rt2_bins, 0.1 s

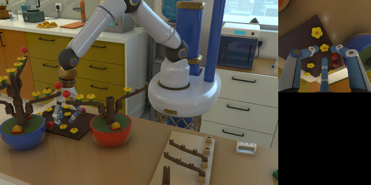R 510 -320 57, 9 -15 -99, 53 -83 17, 37, tips 0 -27 147, 23 13 147, -23 13 147. Base. Camera 1198 289 585, -84 -35 -42, -39 92 1

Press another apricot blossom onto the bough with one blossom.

0 128 127 122 128 128 128 188 128 128 128 128 128 128 128 128 128 128 128 128
